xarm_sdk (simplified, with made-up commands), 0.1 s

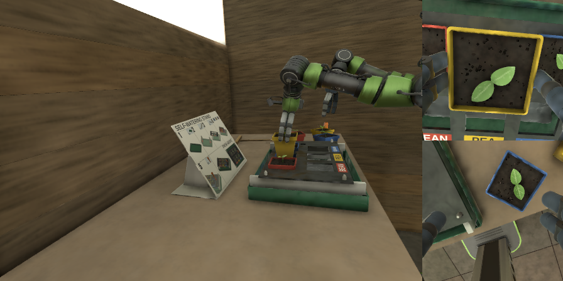R 417 -221 202, 16 -4 -99, -29 -96 0, 97, tips 0 -58 146, 12 57 147, -12 57 146. L 572 77 163, 17 0 -98, 0 -100 0, 80, tips 0 48 146, 12 -49 147, -12 -49 147. Base. Camera 484 957 356, 40 -89 -22, -92 -39 -9
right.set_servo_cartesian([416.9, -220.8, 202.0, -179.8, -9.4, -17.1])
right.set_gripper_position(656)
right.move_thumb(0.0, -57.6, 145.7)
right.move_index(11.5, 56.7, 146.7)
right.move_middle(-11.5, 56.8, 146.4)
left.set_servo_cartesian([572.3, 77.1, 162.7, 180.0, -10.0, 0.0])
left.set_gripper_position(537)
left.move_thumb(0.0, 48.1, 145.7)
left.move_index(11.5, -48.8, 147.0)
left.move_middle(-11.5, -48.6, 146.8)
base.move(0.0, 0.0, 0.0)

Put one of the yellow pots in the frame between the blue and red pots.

right.set_servo_cartesian([417.0, -220.9, 202.0, -179.8, -9.4, -17.1])
right.set_gripper_position(660)
right.move_thumb(0.0, -57.9, 145.6)
right.move_index(11.5, 57.5, 146.7)
right.move_middle(-11.5, 57.7, 146.3)
left.set_servo_cartesian([572.4, 76.4, 125.2, 180.0, -10.1, -0.2])
left.set_gripper_position(438)
left.move_thumb(0.0, 36.7, 145.6)
left.move_index(11.5, -39.1, 147.0)
left.move_middle(-11.5, -38.0, 146.7)
base.move(0.0, 0.1, 0.0)
